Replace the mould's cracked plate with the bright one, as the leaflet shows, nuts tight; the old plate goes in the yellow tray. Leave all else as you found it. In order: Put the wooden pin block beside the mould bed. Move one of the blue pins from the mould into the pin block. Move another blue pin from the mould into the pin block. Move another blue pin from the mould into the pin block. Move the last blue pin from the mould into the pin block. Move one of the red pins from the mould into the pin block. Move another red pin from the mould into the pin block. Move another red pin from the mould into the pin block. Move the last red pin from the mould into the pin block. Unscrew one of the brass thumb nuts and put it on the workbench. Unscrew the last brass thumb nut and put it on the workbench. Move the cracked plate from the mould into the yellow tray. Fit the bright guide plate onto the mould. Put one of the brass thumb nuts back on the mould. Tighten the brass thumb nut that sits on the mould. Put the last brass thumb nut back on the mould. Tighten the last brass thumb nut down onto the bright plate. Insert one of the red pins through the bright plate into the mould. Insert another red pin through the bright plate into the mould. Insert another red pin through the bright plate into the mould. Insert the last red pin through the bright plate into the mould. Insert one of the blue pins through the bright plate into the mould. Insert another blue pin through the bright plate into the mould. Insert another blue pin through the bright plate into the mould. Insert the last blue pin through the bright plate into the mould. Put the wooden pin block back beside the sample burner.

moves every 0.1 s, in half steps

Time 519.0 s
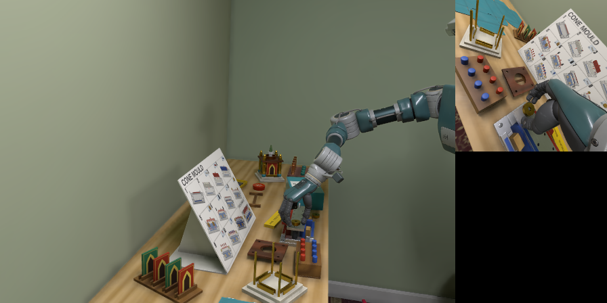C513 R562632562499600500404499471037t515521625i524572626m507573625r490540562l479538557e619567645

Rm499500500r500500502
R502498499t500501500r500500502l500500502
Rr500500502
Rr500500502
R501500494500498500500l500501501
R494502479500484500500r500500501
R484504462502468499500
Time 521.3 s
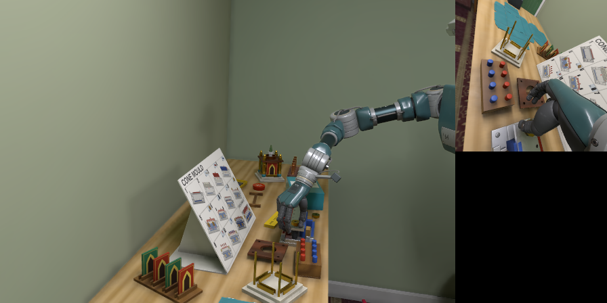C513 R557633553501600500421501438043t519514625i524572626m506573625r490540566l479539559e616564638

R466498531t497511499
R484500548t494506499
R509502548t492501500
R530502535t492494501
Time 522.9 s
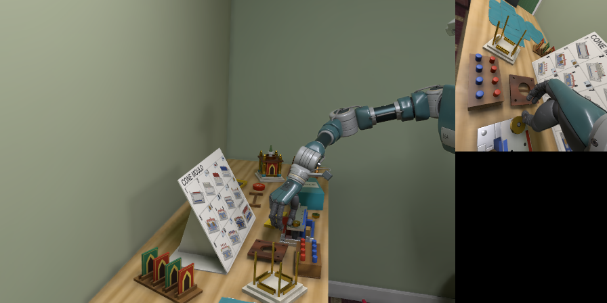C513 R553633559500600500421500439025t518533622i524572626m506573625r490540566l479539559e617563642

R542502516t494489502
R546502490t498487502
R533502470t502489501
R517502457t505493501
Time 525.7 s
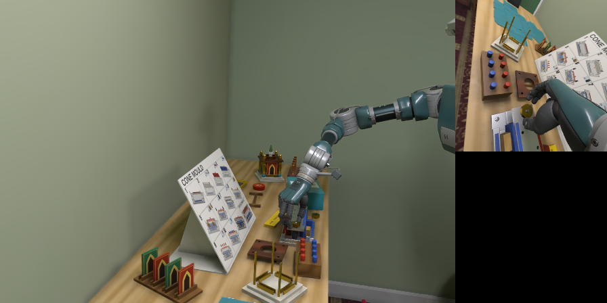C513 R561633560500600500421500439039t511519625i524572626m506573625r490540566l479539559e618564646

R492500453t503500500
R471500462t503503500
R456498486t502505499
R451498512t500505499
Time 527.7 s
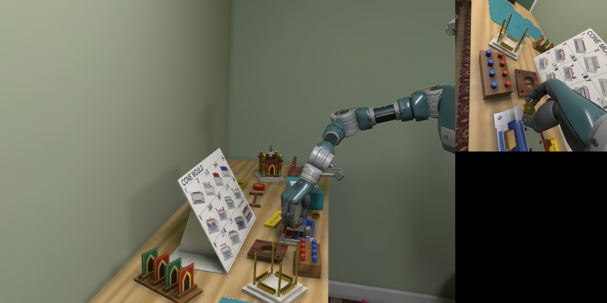C513 R562634562500600500418500443025t515527624i524566626m506566626r490540566l479539559e620565648

R503500500500508500500t500506499i499494499m500496499
R502500499500510500500t502520494i498485496m500488496r500501498l500500498
R502500499500522500500t504532486i497478492m499481492r500500497
R504500499500536500500t505537482i497478491m499480490l501500497
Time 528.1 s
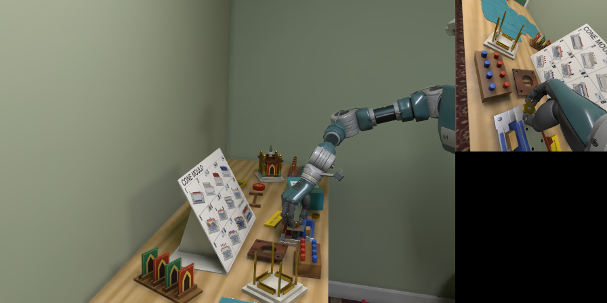C513 R562634562500600500413500451020t515529624i524565626m506565625r490540564l479539558e620566648

R504498499501548502500t505537482i496477491m500480491r500500497
R502498499501554502500t505536483m501481492r500500497l501501498
R502498499500558500500i495476491l500500498
R504498499502560499500t506536483m499481491r500500497l500500498
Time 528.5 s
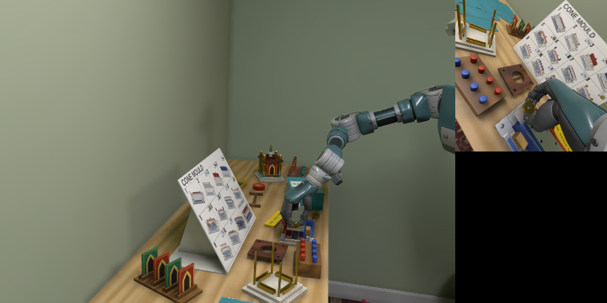C513 R562634562500600500401500486020t513530624i524565626m507564625r491540561l479540555e620570642

R503498498502560499500t507534485i497477492m498482492l500500498
R503500498500558500500t508535484i497477491r499501497l500501498
R504498499500558500500t509537482i497476490m499482491l500501498e491502449
R503498498502556499500t510537482l500501498
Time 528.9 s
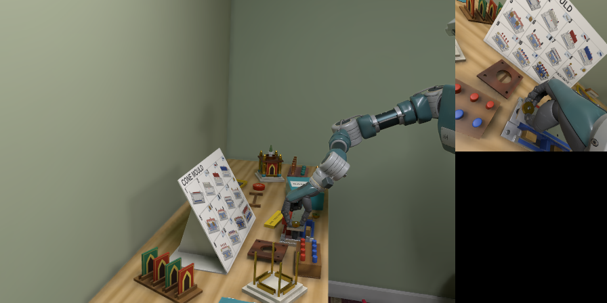C513 R562634562500600499404500528018t511530624i524564626m506563625r490541558l479541553e618572633

R503498498503544500500r500501499e492494453
R505498496501530502500
R503498498500520500500t514536482i493479491r500502499l500501499e493488478
R503498498500518500500
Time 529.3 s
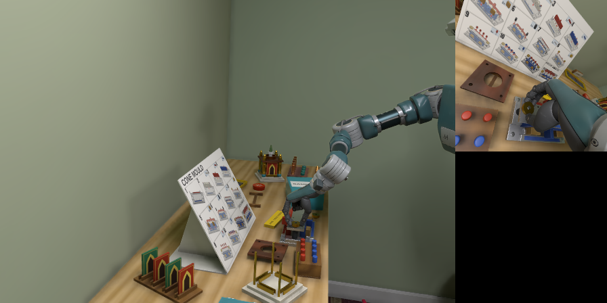C513 R562634562500600500414500551017t509531623i526563625m508564625r490542556l478541551e617571626

R503498498502520499500e495488476
R503498498500520500500t514537482i496477491
R503498498500520500500e496490478
R503498498500520500500
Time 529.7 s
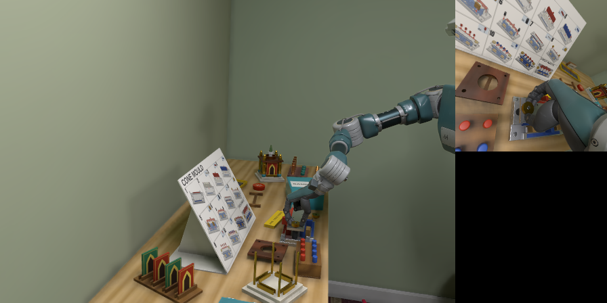C513 R563634562500600500422500562018t511530623i523565626m507563625r490543556l478542551e616570622

R503498498502520499500e495486474
R500498497500520500500t514537481
R500498497500520500500
R502498499500522500500
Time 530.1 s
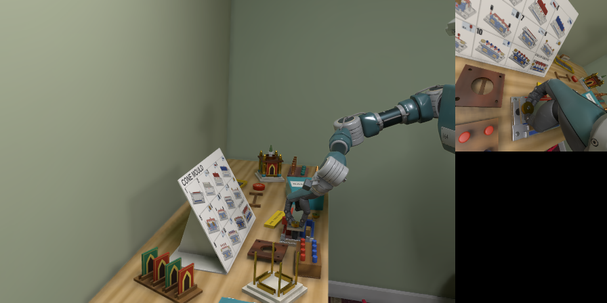C513 R563634562500600500431500572018t512530623i523565626m507563625r490543556l478542551e616568618

R502500499500498500500
hold
Rt515537481
hold
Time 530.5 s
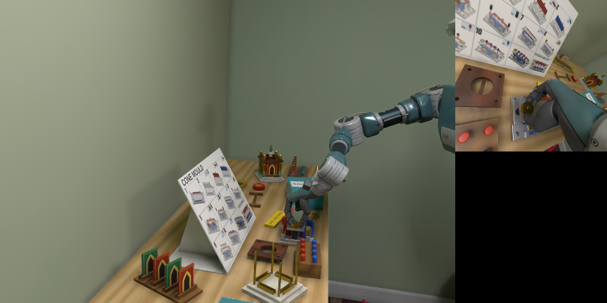C513 R563634562500600500430500571019t514530624i522565626m507562625r490543556l478542551e615568618

hold
R500498497t512533485i498479492m498485493
R500496497t505515496i500491498m499494498
Rt500499500i500501500m501500500
Rt500499500m501501500
Rt501499500i499502500m500502500
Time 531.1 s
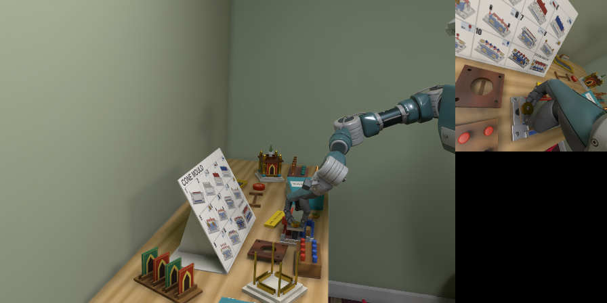C513 R563634562500600500430500572023t512527624i523566626m508564625r490543556l478542551e615568618

Rt501499500i499502500m500502500
Rt501496500i499504500m500504500
Rt502491500i500507500m500509500r500498503l500499501
Rt502493500i501505499m499508500r500498506l501498505
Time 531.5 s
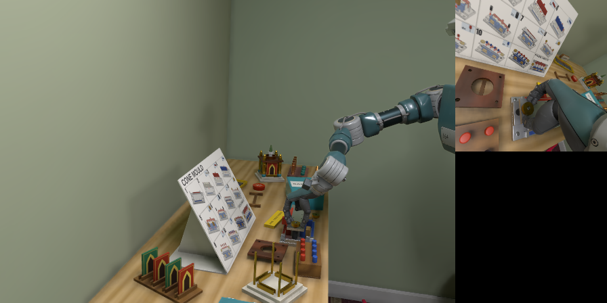C513 R563633562500600500430500572036t514521624i522572626m507571625r490541558l478541551e615568618

Rt501497500m499504500r500498506l500498504
R503494500r500500502l501498506
R504478499i501500500r500500502
R506464505500496500500r500499503l501500504
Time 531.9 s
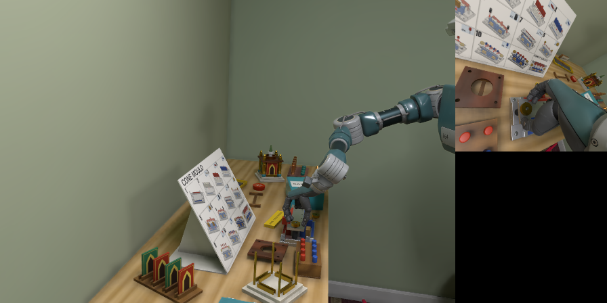C513 R563631562500600500430500571039t515520624i524573625m507573625r490541563l479539558e615567619

R513462523500486500500l500500502
R521472544500474500500r500500502
R528486557500466500500r500501502
R532494561500462500500
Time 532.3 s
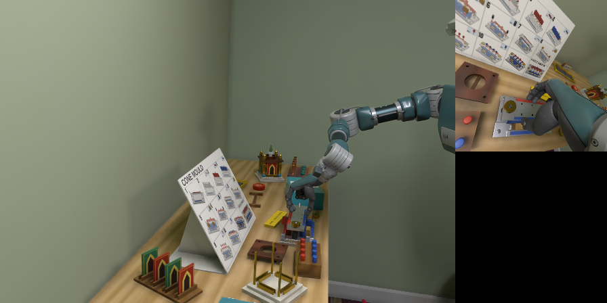C513 R567626572499600500418500557039t515520624i524573625m507573625r490540566l479539560e615563633

R533498560500460500500
R535500559502460499500
R533500560502462499500
R533500560499462498500
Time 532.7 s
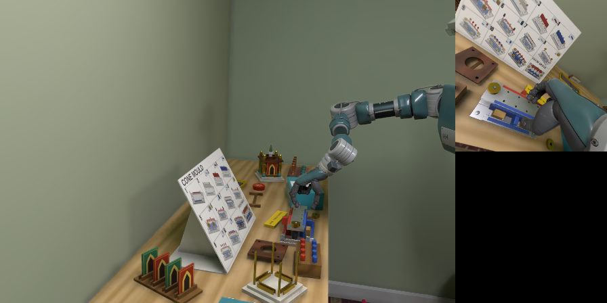C513 R573626585499600500405499531039t515520624i524573625m507573625r490541566l479539560e620559653

R532498561499462498500
R533500560500462500500
R532500558500460500500
R532500558500460500500
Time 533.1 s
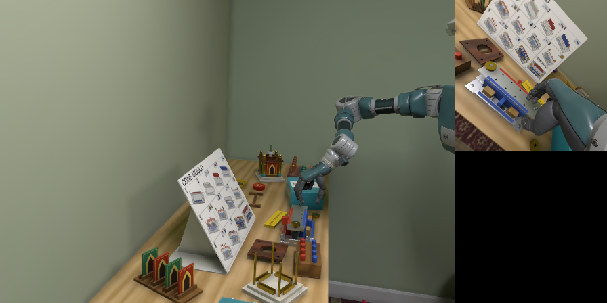C513 R580626597500600500400500503039t515520624i524573625m507573625r490541566l479539560e629555671

R531498560500462500500
R532498561500462500500
R532498561500462500500
R533504560500462500500
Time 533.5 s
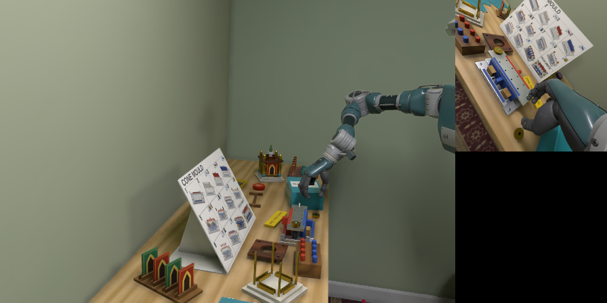C513 R586626611499600500403499476039t515520624i524573625m507573625r490541566l479539560e643550686

R532518558500462500500
R529540554499464498500
R520566540499474498500
R513576523500486500500
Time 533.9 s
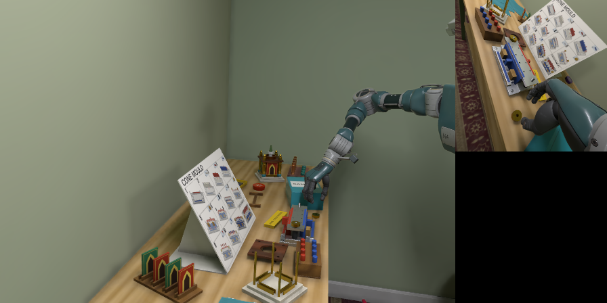C513 R591636621500600499411500455039t515520624i524573625m507573625r490541566l479539560e654549693

R508564507
R504540499500498500500
R503516498
hold
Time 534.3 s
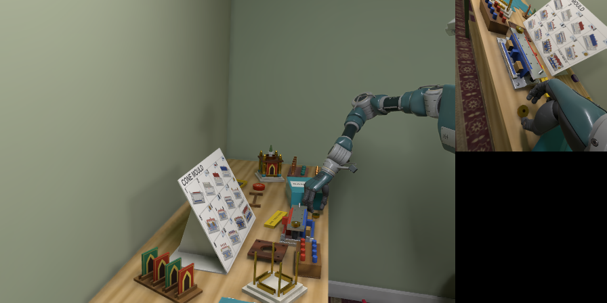C513 R591644621500600499411500453039t515520624i524573625m507573625r490541566l479539560e653553692

R502498499
hold
R502504499
R504512499503500500500
R504522499
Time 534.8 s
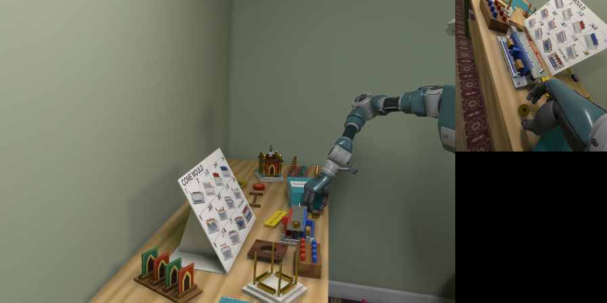C513 R592645622500600500411500453039t515520624i524573625m507573625r490541566l479539560e653554692

R504526499
R502524499t500504500i500496500m500495500
R502516499i500495500
R502508499t500504500i500495500m500495500
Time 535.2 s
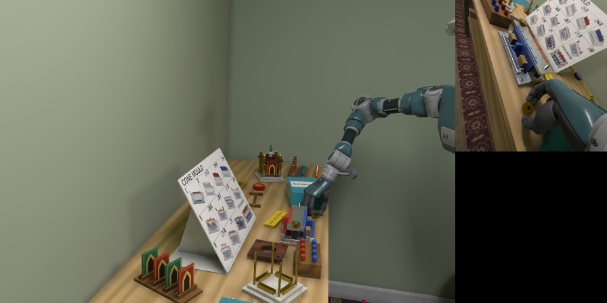C513 R591650622500600501411500454031t515523624i524569625m506569625r490541566l479539560e653557691

Rt500504500i500495500m500495500
Ri500495500m500495500
R503500498t500503500i500495500m500495500
Rt500499500i499500500m500495500
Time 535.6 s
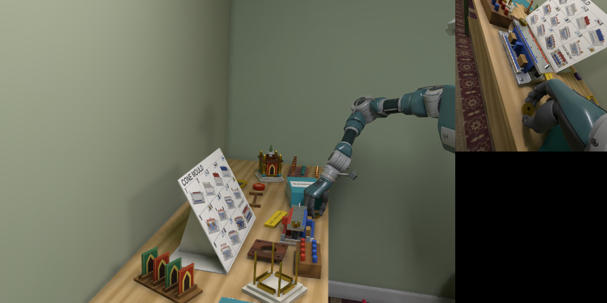C513 R592650622500600500411500454024t515525624i524565626m506564626r490541566l479539560e653557691

Rt500501500i499499500m500499500
Rt501506499i499497499m500498499r500500499l500500499
Rt501511498i500495499m500497498r500500497l501500497
hold
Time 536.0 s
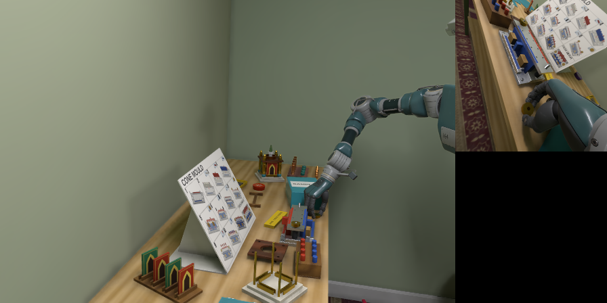C513 R592650622500600500411500454022t515526624i524565625m507562625r490541564l479539558e653557691

Ri500494499m500496499r500500497l501501497
Rr500500497l501501497
Rr500500497
R502494499r500500497l500500498
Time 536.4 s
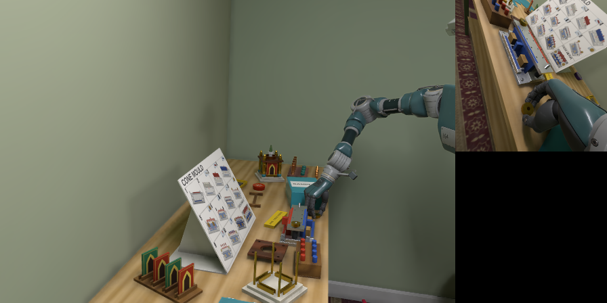C513 R592650622500600500411500454022t514526624i524564626m507562625r490540561l480540554e653557691

R502482499
R500462497t502509498r500501497l500500498
R499438496
R494422492500498500500
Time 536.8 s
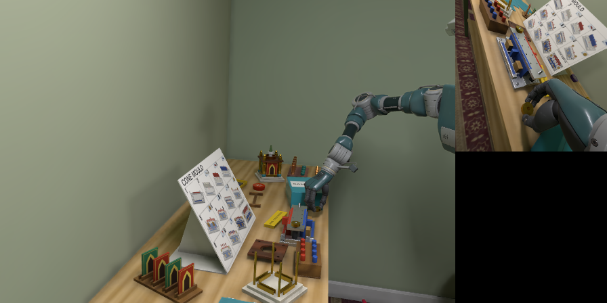C513 R591641621500600500411500453022t515526624i524564626m507562625r490541558l479540552e654553693

R485414484500496500500t502511497i498493498m499496498r499501498l500501499
R469416473500494500500t502513497e481456495
R451428459500490500500i498492498m500495498e457462477
R440448451500488500500i499492497m500496498r500501499l500501499e443468465
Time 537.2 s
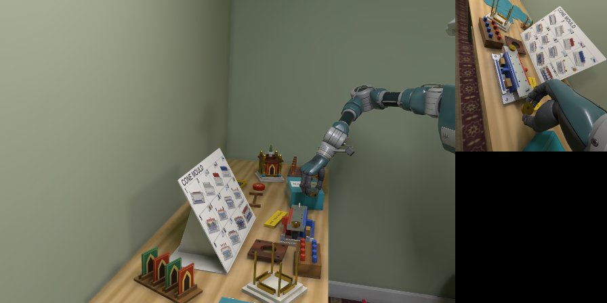C513 R584625615500600500414500449021t515527624i524564626m506562625r490542556l479541551e650545691

R438468449500488500500e440480458
R446484456500490500500
R462494466500494500500
R479496479498496501500
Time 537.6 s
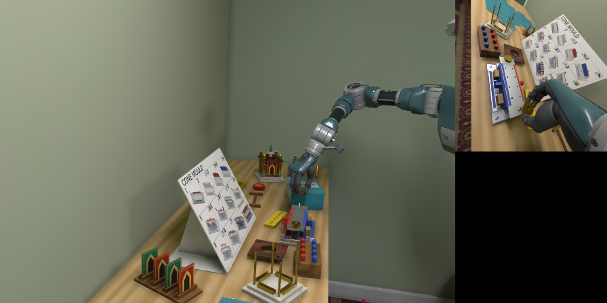C513 R573622607501600500418501443021t515527624i524564625m506561625r490543556l478542551e639542684

R491498489
hold
R503500498501500502500
hold
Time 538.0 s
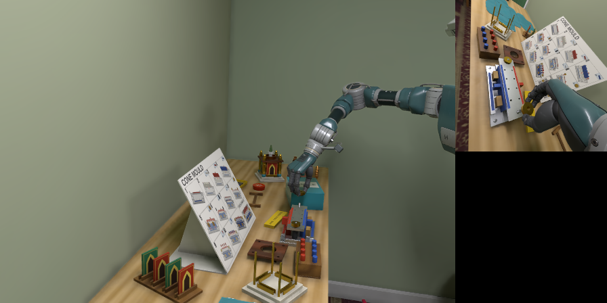C513 R572622607500600500418500443021t515527624i524564625m506561625r490543556l478542551e638542683

hold
R503514498
R505530496
R505534496
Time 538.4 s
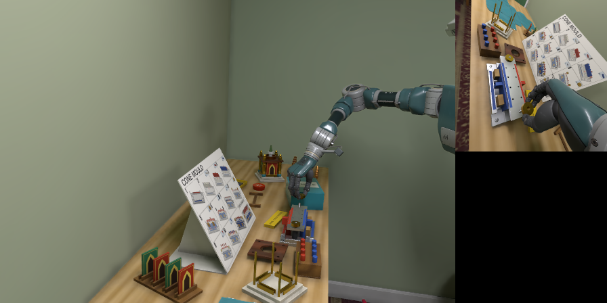C513 R573626606500600500418500443021t515527624i524564625m506561625r490543556l478542551e638544682

R503524498
R502512499
R502506499
hold
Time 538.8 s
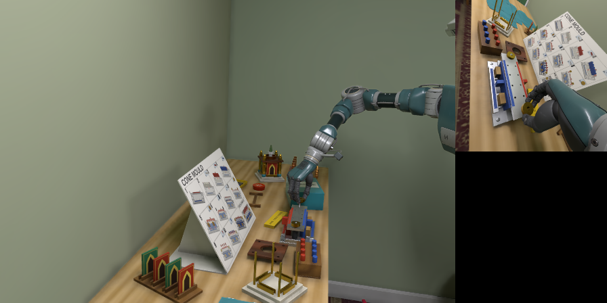C513 R573629607499600500418500443021t515527624i524564625m506561625r490543556l478542551e637546682

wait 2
R500500497
R499502498
R499502498t501513497m500497499
R499504498
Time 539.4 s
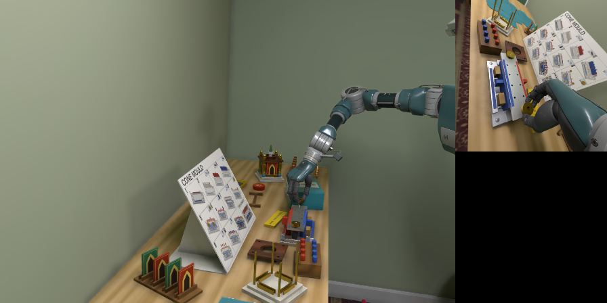C513 R572630607499600500418500443021t515527624i524564625m506562625r490543556l478542551e637546681

R500506497
R502508499
R503510498
R503510498
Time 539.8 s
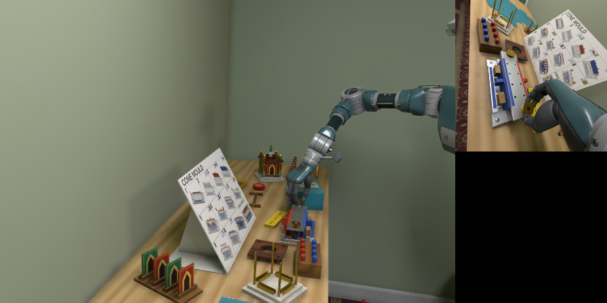C513 R572631607500600500418500443021t514527624i524564625m506562625r490543556l478542551e637547681

R503508498
hold
hold
R503500498502518499500
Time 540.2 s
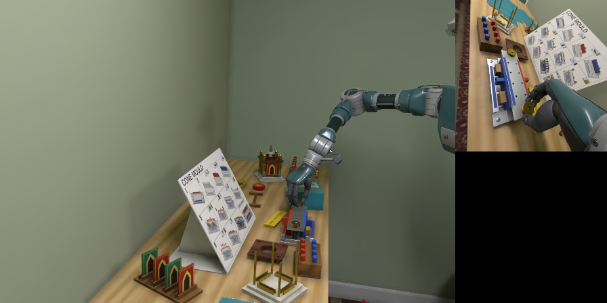C513 R572632607499600500418500443021t514528624i524564625m506562625r490543556l478542551e637548681

R505500496502538499500
R505500496500548500500
R503500498500546500500t503509498i498493498
R503500498500534500500t501503500i499498500m500499500
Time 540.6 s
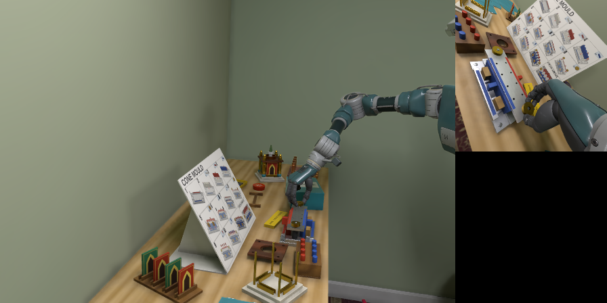C513 R572633607500600500405500469021t513528624i524564625m506563625r490543556l478542551e637553680

R503500498501518502500t501499500i500501500m500501500
Rt501499500i501501500
Rt501498500i500502500m500502500
Rt500498500i500502500m500502500
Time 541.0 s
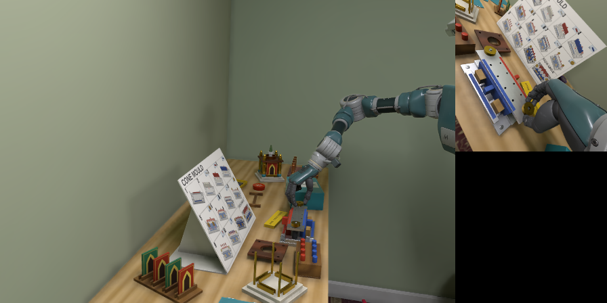C513 R572633606500600500403500477025t513525624i524566626m506565625r490543556l478542551e636554679

Rt500495500i500506500m500507500r500499501l500499501
Rt501496500m500507500r500497503
R502498499i500504500r500498506l500499504
Rl501499504
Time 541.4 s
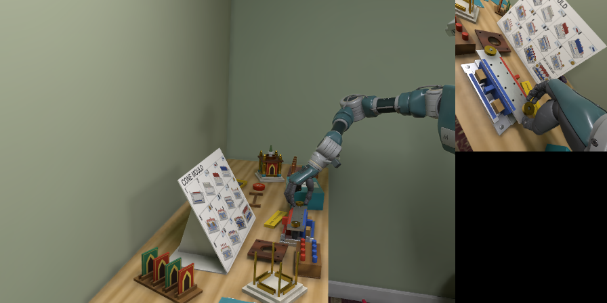C513 R572633606500600501403500477036t514521624i524572626m506572625r490540560l478540553e636554679

Rt501500500r500500503l501499506
Rr500500502
Rr500500502l500499504
Rr500500502l500500502
Rr500500502
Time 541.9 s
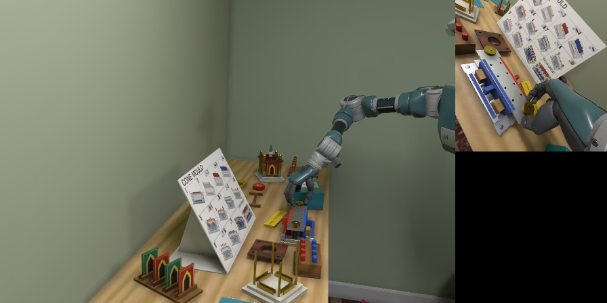C513 R572633606500600501403500477036t515521624i524572626m506572625r490540565l478539559e636554679

Rr500500502
R501500494500498500500
R493500478500484500500
R482502461499468498500
R474502457499460498500
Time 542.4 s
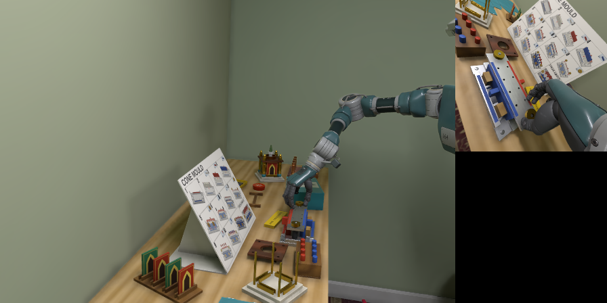C513 R570633601501600500407501463039t515518625i524572626m506572625r490540566l479539560e634553677

R470500467500460500500
R467498487501466502500t499506500
R466498508500474503500t497507500e485472487
R474498532t495506499
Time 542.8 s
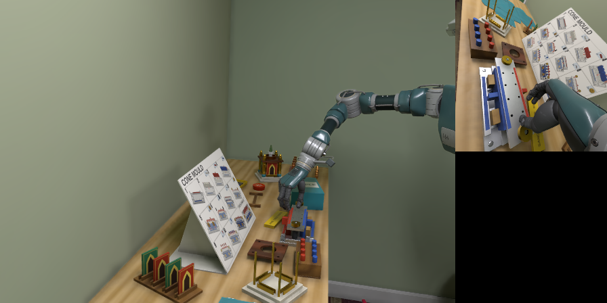C513 R563633599500600500418500443033t520524625i524572626m506572625r490540566l479539560e629549672

R490500546t492502499
R516502543
R536502530t495494501
R545500506t499495501
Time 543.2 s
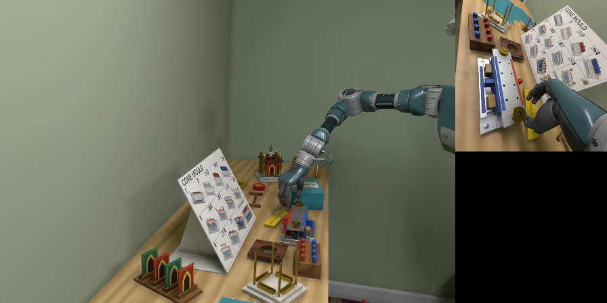C513 R566633607500600500418500443033t512524624i524572626m506572625r490540566l479539560e633547677

R541500484t501495501
R526500468t503497500
R510500457
R492500456t505503500
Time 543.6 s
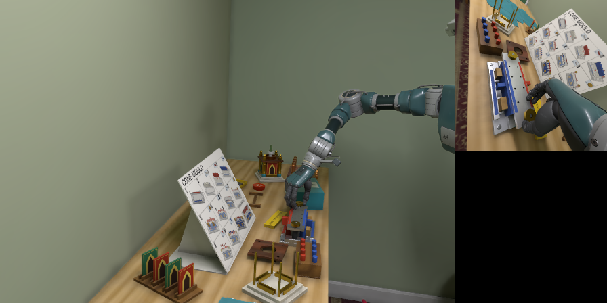C513 R571634602500600500418500443044t512514625i524572626m506572625r490540566l479539560e634549678

R473498465t506507500
R460496488t503510499
R457498510t499508499i499498500m500498500
R470498533t496510498i499496499m500496499r500500498l500500498
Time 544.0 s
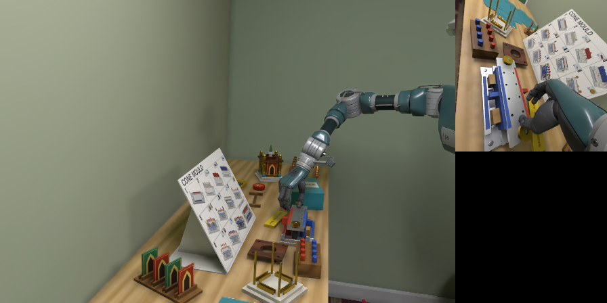C513 R563633599500600500418500443033t522523624i524571625m506571625r490540566l478539559e629549673

R488500544t494500500i500501500m500501500r500500501l501500500
R514502545t492495501i500502500m500502500r500500501
R533502533t493490502l500500501
R543504510t496487502
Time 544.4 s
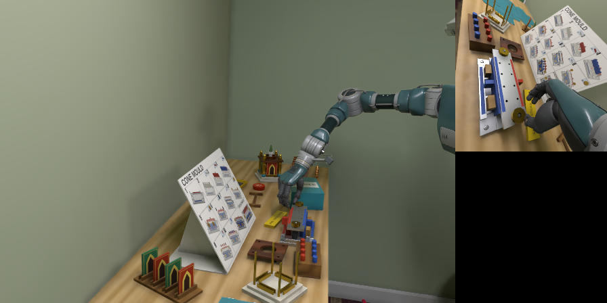C513 R566633607500600500418500443033t512525624i523572625m506572625r490540566l479539560e633548677

R543502487t499489502
R528500468t502494501
R511500459
R490500460t503502500
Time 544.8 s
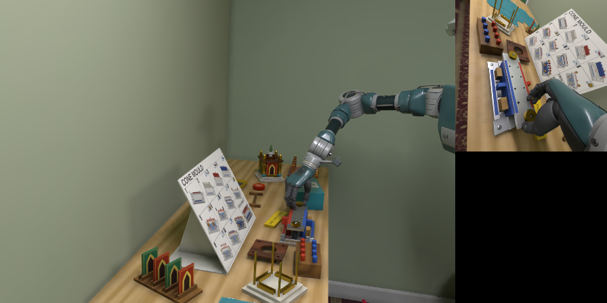C513 R570634602500600501418500443046t508511625i523572625m506572625r490540566l478539560e634550678

R474498467t506507500
R464498482t509514499
R456498506t504518499e484488482
R466500531t498518498e496482498
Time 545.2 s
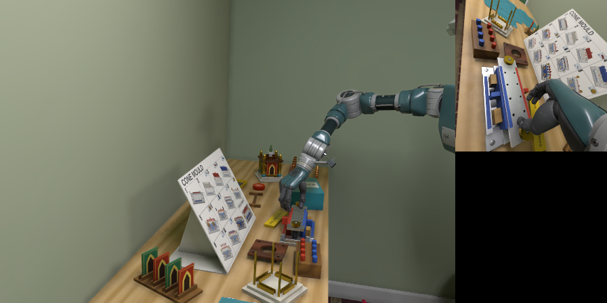C513 R564633598500600500418500443036t523521624i523572625m506572625r490540566l478539560e629549672

R484500548t496512498e508482514
R514502547t494504499e521492527
R533500533500498500500t493497501e526498531
R544500512t493491502e525506526
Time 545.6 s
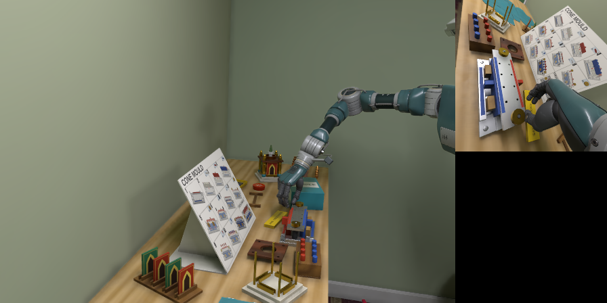C513 R565633607500600500418500443022t514535621i523572625m506572625r490540566l478539560e633547677

R546502490t497487503e517512515
R534504469t501486503e502514499
R518502454t504489502e484508482
R493500455t507496501e478508474
